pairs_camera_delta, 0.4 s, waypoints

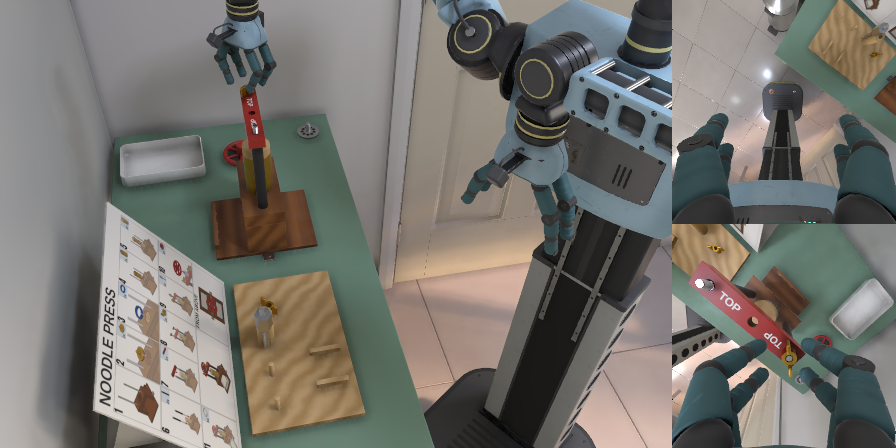R -179 -289 1312, -5 74 68, -82 -42 40, 35, tips 18 -25 131, 19 25 131, -19 25 131, -19 -25 131. L 241 -15 881, 0 71 71, -70 -50 50, 112, tips 19 66 131, 19 -66 131, -19 -66 131, -19 66 131. Base. Camera 1083, 1 -71 -71

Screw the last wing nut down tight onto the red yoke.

R: position x=+10 y=+59 z=-78 rotation rx=+0.8 ry=-11.3 rz=-12.1 grip=-6 thumb thumb_x=+0 thumb_y=+3 thumb_z=+0 index index_x=+0 index_y=-5 index_z=-1 middle middle_x=+0 middle_y=-5 middle_z=+0 ring ring_x=+0 ring_y=+5 ring_z=-1 | L: position x=+0 y=+0 z=+0 | base forward=+0 left=+0 turn_left=+0.0
